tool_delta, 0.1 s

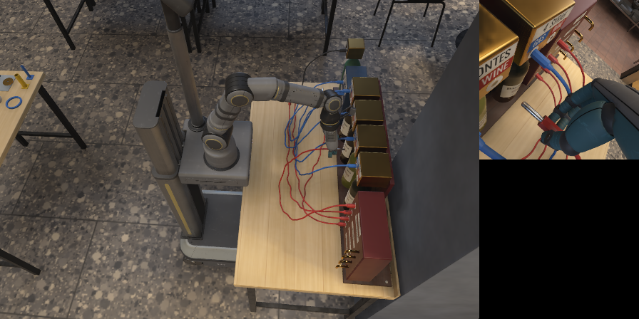R 284 1165 754, 16 96 24, -9 26 -96, 10, tips 13 28 104, 17 50 105, 4 51 104. Base. Camera 1476, -5 85 52, 100 5 0

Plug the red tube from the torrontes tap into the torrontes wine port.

R500500500500500500490t502514495i500491497m500496498 B500500500
